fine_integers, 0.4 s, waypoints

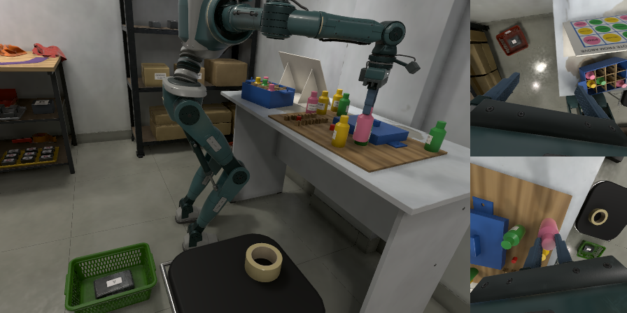R 351 -642 910, 1 0 -100, -81 -58 -1, 25. L 482 351 1108, 1 0 -100, -26 -97 0, 110. Base. Camera -321 -1284 1119, 33 84 -43, 94 -34 7
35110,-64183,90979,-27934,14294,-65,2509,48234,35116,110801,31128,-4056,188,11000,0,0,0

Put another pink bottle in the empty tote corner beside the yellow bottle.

34530,-57020,99065,-29131,11674,-86,1707,48231,35130,110807,31127,-4057,195,11000,20,-31,-2
